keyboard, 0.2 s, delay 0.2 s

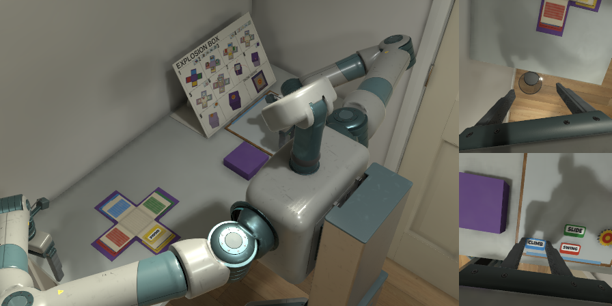R 202 1413 1348, 0 100 0, 64 0 77, 53. L -518 1311 800, 0 100 0, 94 0 -34, 110. Base. Camera 1431, 0 73 68, 100 0 0

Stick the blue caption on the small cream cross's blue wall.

R> a1 r19 s1 x10
